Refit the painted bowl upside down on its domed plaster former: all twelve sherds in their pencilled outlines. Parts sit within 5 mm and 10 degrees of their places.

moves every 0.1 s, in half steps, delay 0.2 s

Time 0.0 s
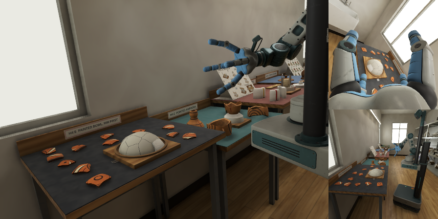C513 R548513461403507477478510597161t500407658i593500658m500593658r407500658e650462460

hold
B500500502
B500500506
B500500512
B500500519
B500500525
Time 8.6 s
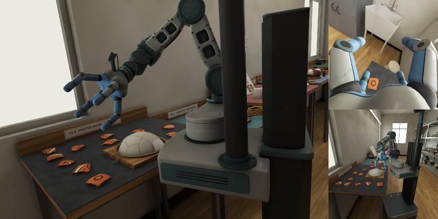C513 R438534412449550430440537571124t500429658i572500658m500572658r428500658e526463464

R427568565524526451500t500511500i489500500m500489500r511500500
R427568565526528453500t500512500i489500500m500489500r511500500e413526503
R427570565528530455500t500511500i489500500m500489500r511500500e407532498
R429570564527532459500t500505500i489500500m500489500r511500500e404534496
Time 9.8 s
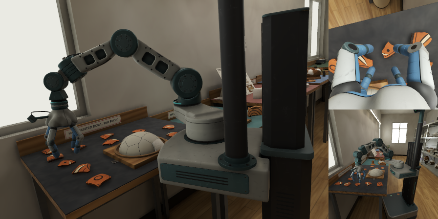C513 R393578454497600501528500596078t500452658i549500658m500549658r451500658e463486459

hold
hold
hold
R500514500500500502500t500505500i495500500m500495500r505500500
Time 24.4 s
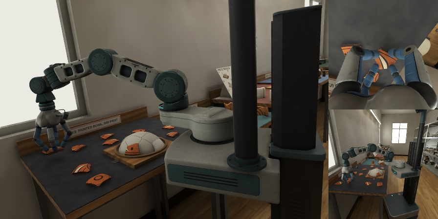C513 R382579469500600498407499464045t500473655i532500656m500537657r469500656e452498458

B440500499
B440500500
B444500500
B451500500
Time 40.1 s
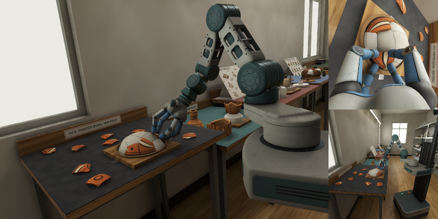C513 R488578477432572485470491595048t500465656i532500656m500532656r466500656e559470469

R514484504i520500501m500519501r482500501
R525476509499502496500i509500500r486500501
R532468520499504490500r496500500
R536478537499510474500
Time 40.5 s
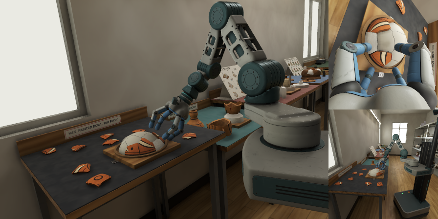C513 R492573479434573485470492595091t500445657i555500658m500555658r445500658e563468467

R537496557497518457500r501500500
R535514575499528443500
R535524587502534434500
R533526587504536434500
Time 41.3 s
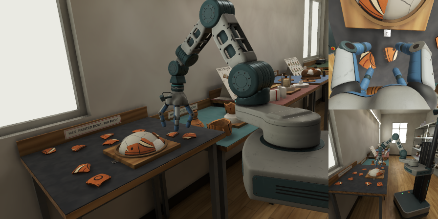C513 R507578507494600501505499600091t500445657i555500658m500555658r445500658e549468463

R501504506
hold
R500500500500500500500
R500500500
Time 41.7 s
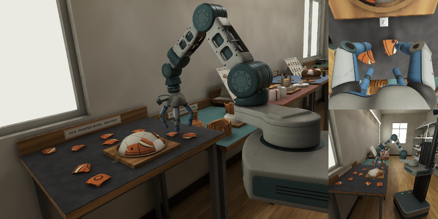C513 R509579509501600504509496600091t500445657i555500658m500555658r445500658e545470464

hold
B507500500
B519500500
B532500499
B543500499
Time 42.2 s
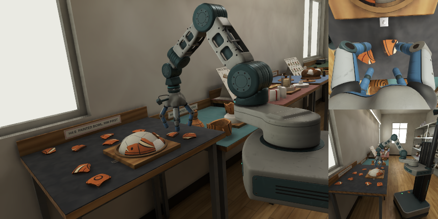C513 R506579511501600504509496600091t500445657i555500658m500555658r445500658e542470466

B551500500
B557500500
B560500500
B560500499
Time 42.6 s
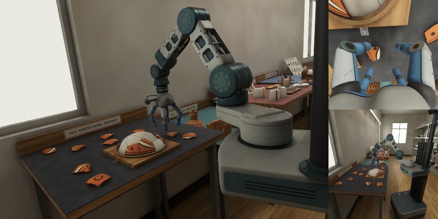C513 R489579520501600504509496600091t500445657i555500658m500555658r445500658e523470476

B557500499
B550500499
B541500500
B530500500
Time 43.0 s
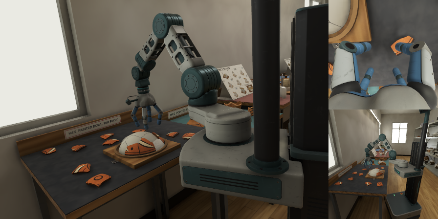C513 R466579532502600504509496599091t500445657i555500658m500555658r445500658e500470487

B517500500
hold
hold
hold
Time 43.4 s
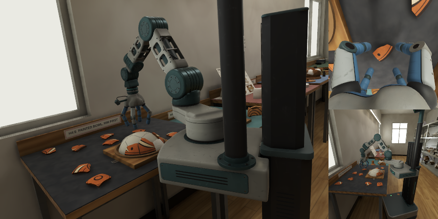C513 R456580537502600504509496599091t500445657i555500658m500555658r445500658e492470491

hold
hold
hold
R498512498t500505500i495500500m500495500r505500500
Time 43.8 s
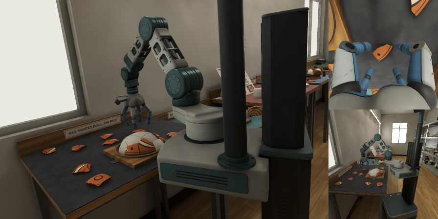C513 R456579537501600504509496599091t500445657i555500658m500555658r445500658e493470491

R496526498
R496534498t500505500i495500500m500495500r505500500
R498534498t500505500i495500500m500495500r505500500
R498526498t500505500i495500500m500495500r505500500
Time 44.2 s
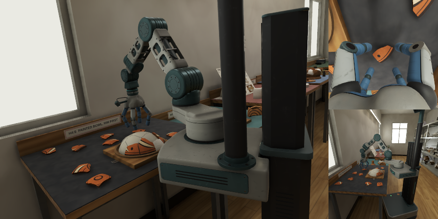C513 R456584536502600504509496599083t500450657i551500658m500551658r449500658e491472493

R500516500t500505500i494500500m500495500r506500500
R500508500t500505500i494500500m500494500r506500500
Rt500505500i494500500m500494500r506500500
Rt500505500i494500500m500494500r506500500
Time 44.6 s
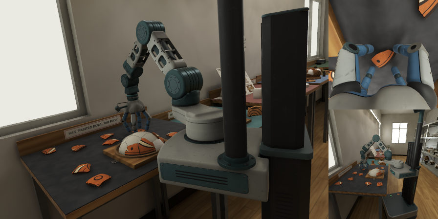C513 R455588536502600504509496599073t500455657i546500658m500546658r454500658e489473494

Rt500505500i494500500m500494500r506500500
Rt500505500i494500500m500494500r506500500
Rt500505500i494500500m500494500r506500500
Rt500505500i494500500m500494500r506500500
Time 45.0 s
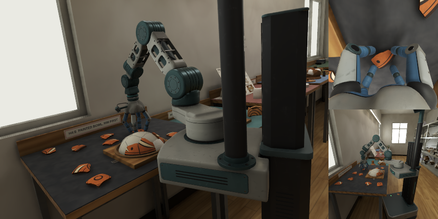C513 R455588536501600504509496599060t500461657i539500658m500539658r461500658e489473494

Rt500505500i494500500m500494500r506500500
Rt500505500i494500500m500494500r506500500
Rt500505500i494500500m500494500r506500500
Rt500505500i498500499m500494500r502500499
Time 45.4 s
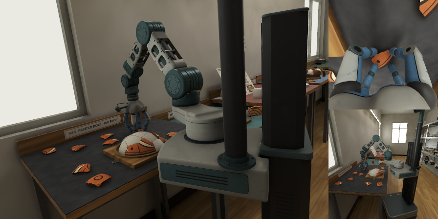C513 R455588536501600504509496599047t500467657i534500658m500533658r466500658e489473494

Rt500505500m500499500
Rt500505500
Rt500505500m500500499
Rt500504498i489500497m500489496r511500497
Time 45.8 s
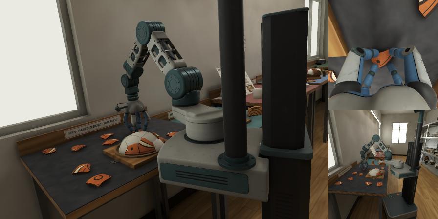C513 R455588536501600504509496599038t500474658i534500658m500530658r466500658e489473494

Rm500488496
Rt500504497i489500496r511500496
Ri488500495m500491497r513500495
Rt500503499i486500495m500491497r514500495
Rt500503499i485500495m500490497r515500495
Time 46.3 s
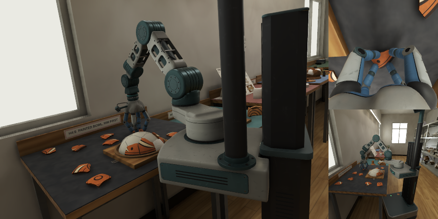C513 R455588536501600504509496599029t500477655i533500658m500525656r466500658e489473494

Rt500504499i484500494m500489496r517500494
Rt500505498i482500493m500488495r518500493
R500500500t500506498i481500493m500486495r519500493
R500492500t500506497i480500492m500485494r520500492
R500476500t500507497i479500491m500484493r522500491
R500460500t500508496i477500490m500483492r523500490
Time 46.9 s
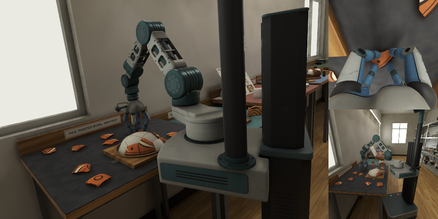C513 R455587536502600504509496599028t500477656i533500658m500525656r466500658e489473494

R500456500t500509496i476500490m500482492r524500490
R500464500i475500489m500481491r525500489
R500480500t500510495i474500488m500479490r526500488
hold
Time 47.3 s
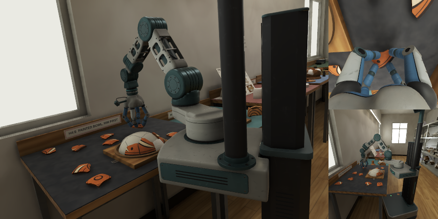C513 R455578536501600504509496599028t500477655i533500658m500525656r466500658e492470491

hold
hold
R510494487492504503500
R522490472483512510500
R540484455472524517500
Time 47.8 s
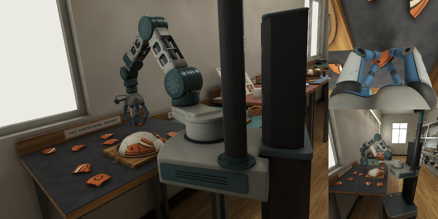C513 R455578536501600503510497599028t500477655i533500658m500525656r466500658e493469490

R552480436459534519500
R562478423447540520500
R567476416441540521500
R569474414437540518500
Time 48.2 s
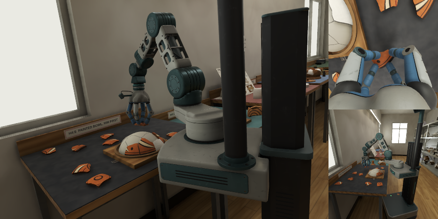C513 R466574522486596476531528591028t500477655i533500658m500525656r466500658e506466492

R567476414436538514500
R554488422442530509500
R541500433453524506500
R521518448467514504500
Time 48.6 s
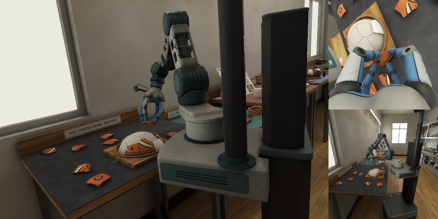C513 R479569503466576445547565560028t500477655i533500658m500525656r466500658e520468499

R504532466484506502500
R496532481494502499500
R495522489
R497512496500500500500
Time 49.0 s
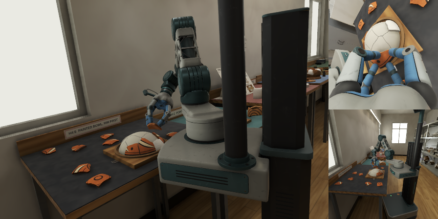C513 R481573495461566436550574546028t500477655i533500658m500525656r466500658e523472506

hold
R500500500
hold
hold
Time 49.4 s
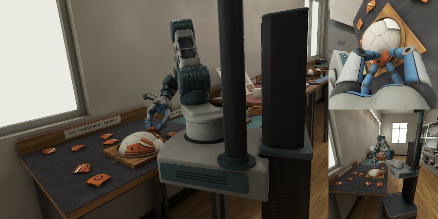C513 R481575494461566436550574546028t500477655i533500658m500525656r466500658e522473507

R498504498502500500500
R497508496506500499500
R493512495506498499500
R493514495506498497500
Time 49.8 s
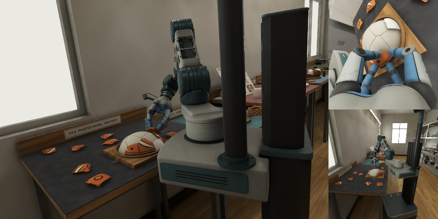C513 R481576494461567437550573546028t500477655i533500658m500525656r466500658e522473506

R497514496502502496500
R499510496
R500504498497504496500
R500500500495504493500
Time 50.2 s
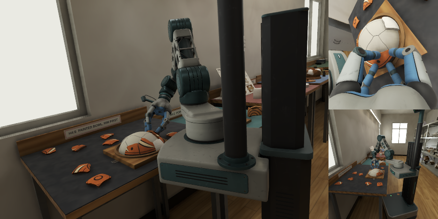C513 R479579493462570439552571548028t500477655i533500658m500525656r466500658e520473506

R500500500
hold
hold
R500498500t500510496m500480491r526500489
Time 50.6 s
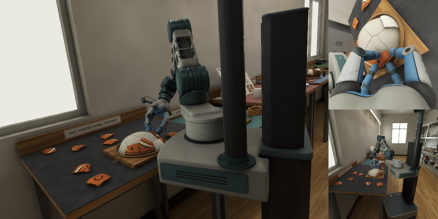C513 R479579493463569438555570546028t500477655i533500658m500525656r466500658e520473507

Rt500502499i483500493m500489495r517500493
R502498502t500487502i501500498m500508500r500500498
R502496502t500477502i513500499m500521501r488500499
R505490505t500474502i515500499m500525501r485500499
R509484509t500485501i514500500
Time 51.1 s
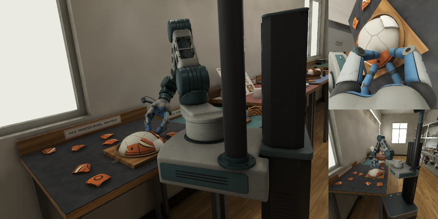C513 R480579493463569438555570546044t500467657i535500657m500530656r465500657e520473506

R516474520502498502500i506500500m500516501r493500500
R519468525505492505500m500505500r498500500
R519472523515480512500m500500501e520488484
R516482516522468519500
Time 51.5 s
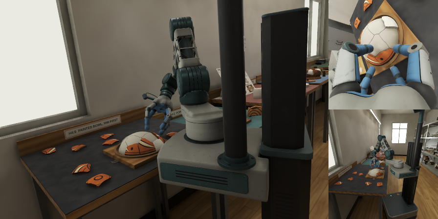C513 R483574497463570439552570549079t500452658i548500657m500550657r452500657e523471504

R514494514531456526500m500498500
R513502510536448531500
R511506507538444531500
R513506508539440529500
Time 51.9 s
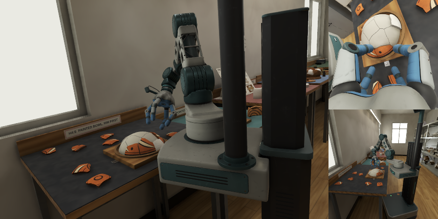C513 R486572500468577445514561578077t500452658i548500657m500548657r452500657e526468499

R511506507537438527500
R511506507535438525500
R513506510533438524500
R513506510531436522500
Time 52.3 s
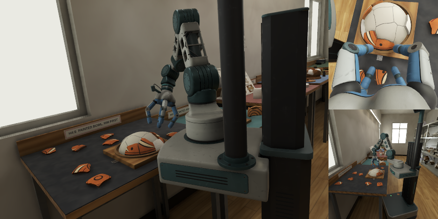C513 R489574502474584453470539587077t500452658i548500657m500548657r452500657e527465493

R513506508532434520500
R511506507530432518500
R511504507528432518500
R511504509528432516500
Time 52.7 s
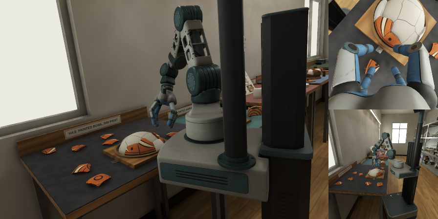C513 R492575504482591464422509562077t500452658i548500657m500548657r452500657e529463488

R513506508527430513500
R511506507525428511500
R511506507525428509500
R513506508523428507500
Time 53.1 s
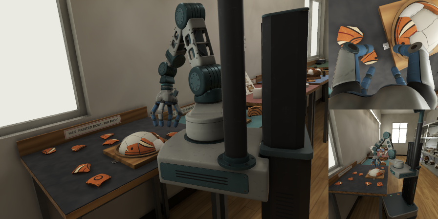C513 R494576506488595473402494521077t500452658i548500657m500548657r452500657e530462484

R513506508522428505500
R511506509520426504500e508500487
R511506507518426502500e508502487
R511506507516428500500
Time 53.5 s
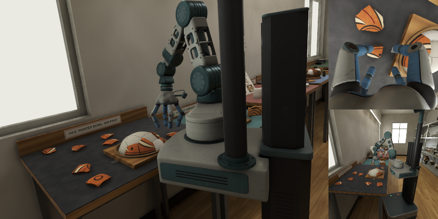C513 R498578509496599485409490459077t500452658i548500657m500548657r452500657e532462480

R511506507514430498500
R509506505513434496500
R507504505511450495500
R504502502506468497500
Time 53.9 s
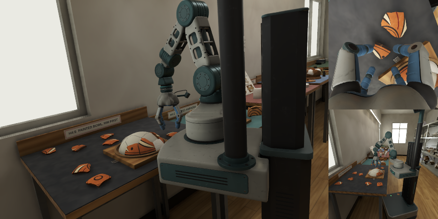C513 R500579510502600494437496423077t500452658i548500657m500548657r452500657e532462478

R502502500502484498500
R502500500502496500500
hold
hold
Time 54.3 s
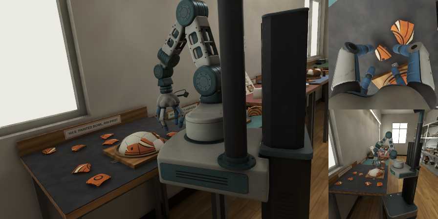C513 R501580511504600497449500414077t500452658i548500657m500548657r452500657e532462477

R500512500t500506500i495500500m500495500r505500500
R498526500500502500500
R498534500
R500534500t500506500i495500500m500495500r505500500
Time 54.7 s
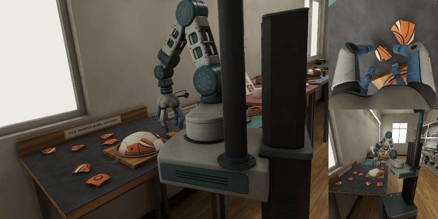C513 R501583511504600497448500414068t500457658i544500657m500544657r456500657e530462478

R500526500t500506500i495500500m500496500r504500500
R500516500t500506500m500496500r504500500
R500508500t500506500i496500500m500496500r504500500
Rt500506500i496500500m500496500r504500500
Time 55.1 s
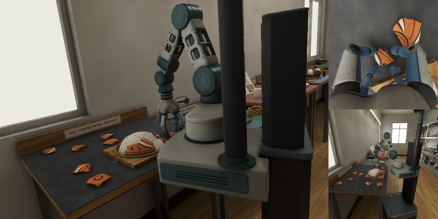C513 R501588511504600497448500414057t500464658i539500657m500540657r460500657e526464482

Rt500506500i496500500m500496500r504500500
Rt500506499i496500500m500496500r504500500
Rt500506499i496500500m500496500r504500500
Rt500500499i496500500m500501500r504500500
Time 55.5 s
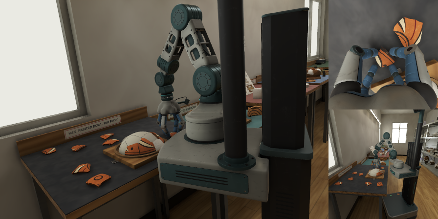C513 R501589511504600498448500414048t500470658i535500657m500536657r464500657e526464482

Rt500499500i496500500m500501500r504500500
Ri496500500r504500500
Ri501500500r504500500
Rt500502499i497500499m500496499r502500499
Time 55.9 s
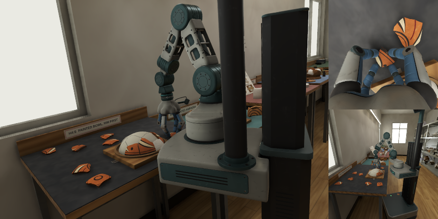C513 R501588511504600498448500414048t500470657i531500657m500536657r469500657e526464482

Rt500505498i492500497m500492497r506500497
Rm500492498r505500498
hold
Rt500502499i495500498m500495499r504500499
Rt500502500i496500499m500495499r504500499
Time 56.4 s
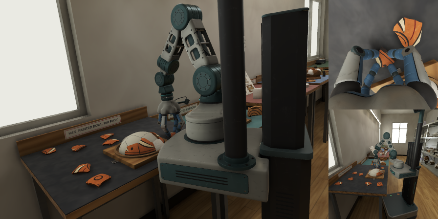C513 R501588511504600497448500414038t500474656i526500655m500531656r474500655e526464482

Rt500503499i495500498m500494498r504500498
R500498500i493500498m500492498r505500498
R500492500t500504498i492500497m500491497r506500497
R500476500t500505498i491500496m500490496r508500497
R500460500t500506498i490500496m500489496r509500497
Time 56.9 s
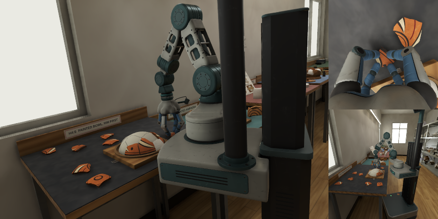C513 R501587511504600497448500414037t500475655i525500655m500530656r476500655e527464482

R500456500i489500495m500487495r510500496
R500464500t500507497i487500494m500486494r511500495
R500480500t500508496i486500494m500485494r512500494
Rt500509496i485500493m500484493r513500494
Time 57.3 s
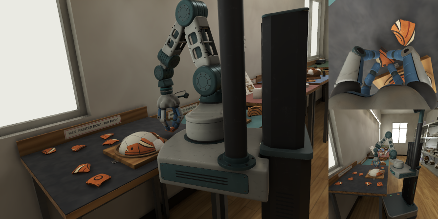C513 R501579511503600498448500414037t500475656i525500655m500530656r476500655e532461476

Rt500510496i484500493m500483493r515500493
Ri483500492m500482492
R498498498500502498500t500510495
R487488490502510496500
R475476477507522493500
